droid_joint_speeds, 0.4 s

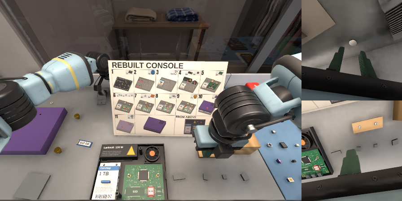R joints 140 38 -127 137 -87 62 89, 323 -168 113, 0 0 -100, 2 -100 0, 0. L joints 99 20 -88 51 89 -61 -15, 692 153 40, 26 -26 -93, 71 71 0, 35. Torso joints 457. Base. Head 0 48. Camera 162 0 522, 68 0 -74, 0 -100 0

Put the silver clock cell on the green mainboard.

[0.00, 0.00, 0.00, 0.00, 0.00, 0.00, 0.00, 0.98, -0.01, -0.01, 0.00, -0.02, 0.00, 0.01, -0.01, 0.68, 0.000, 0.000, 0.000, 0.000, 0.00, 0.00]
